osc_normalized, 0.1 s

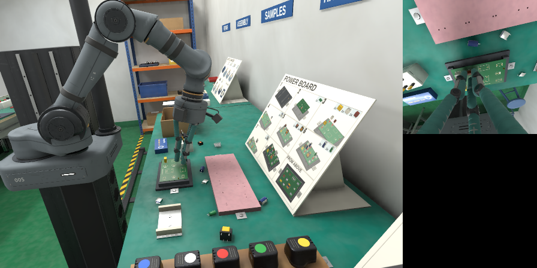R 71 421 43, 0 -26 -97, 86 49 -13, 13. Base. Camera 775 440 396, -93 7 -36, 10 99 -7

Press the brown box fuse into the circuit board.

[0.000, 0.000, 0.000, 0.000, 0.000, 0.000, 0.88, 0.000, 0.000, 0.000]
